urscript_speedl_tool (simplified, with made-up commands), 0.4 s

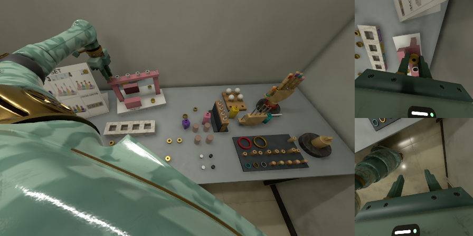R 479 391 -46, 0 100 0, 100 0 -7, 54. L -372 439 572, 1 100 0, 9 -1 100, 23. Base. Head 35 56. Camera 663, 0 83 56, 100 0 0

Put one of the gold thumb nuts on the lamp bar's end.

right: speedl(in_tool([0.000, 0.000, 0.000, 0.00, 0.00, 0.00]), a=5)
right: rq_move(129)
left: speedl(in_tool([0.000, -0.001, 0.025, 0.00, 0.00, 0.00]), a=5)
left: rq_move(255)
set_base([0.000, 0.000, 0.000])
set_head([0.00, 0.00])
